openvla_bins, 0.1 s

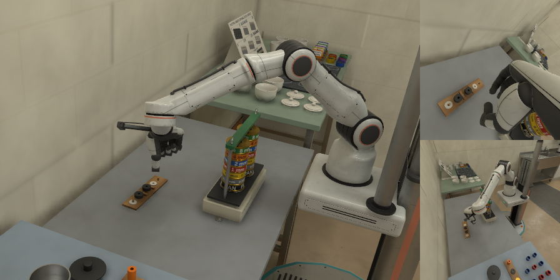R -173 81 1548, -7 86 50, 3 -50 87, 12, tips 24 42 154, 24 90 157, 9 61 105, -14 57 94, -31 55 85. Base. Camera 1688, 9 -89 -45

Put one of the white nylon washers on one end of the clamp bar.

115 140 133 130 108 117 23 128 128 128 128 128 128 128 128 128 128 128 128 128 128 128 128 128 128
